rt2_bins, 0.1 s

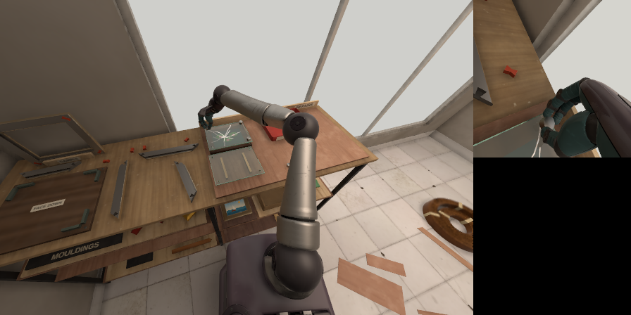R 688 271 71, 0 -2 -100, 61 79 -1, 11, tips 15 36 123, 23 63 125, 6 61 124, -10 43 56, -22 41 51. Base. Camera 20 149 613, 64 -3 -77, -5 -100 0

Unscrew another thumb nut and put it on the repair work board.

0 128 128 128 128 128 155 255 128 128 128 128 128 128 128 128 128 128 128 128 128 128 128 128 128 128
